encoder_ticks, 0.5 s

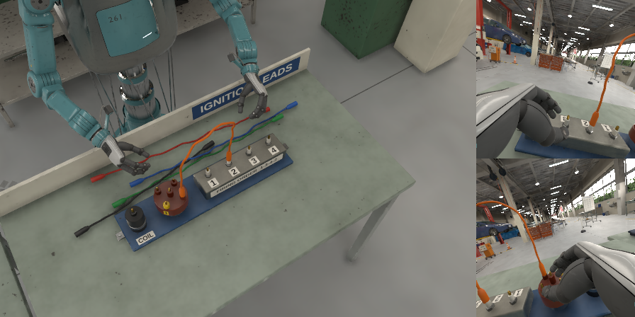R joints 10 19 -7 101 38 -36 46, 551 -180 189, 42 76 -50, 90 -42 12, 30, tips 15 24 125, 21 69 126, 4 69 125. L joints 13 33 -19 100 35 -32 62, 549 205 173, 38 -73 -57, -91 -41 -8, 29, tips 15 -25 124, 21 -69 125, 4 -69 125. Torso joints 420. Base. Camera 1338 -361 1390, -45 30 -84, 54 84 2
2159,2259,1963,3197,2481,1643,2577,30,15,24,125,21,69,126,4,69,125,2198,2421,1837,3181,2452,1687,2754,29,15,-25,124,21,-69,125,4,-69,125,420,0,0,2048

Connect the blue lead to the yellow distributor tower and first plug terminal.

2198,2308,1919,3263,2343,1451,2566,30,15,24,125,21,69,126,4,69,125,2245,2575,1796,3194,2499,1588,2657,30,15,-24,124,21,-68,125,4,-69,125,420,0,0,2048
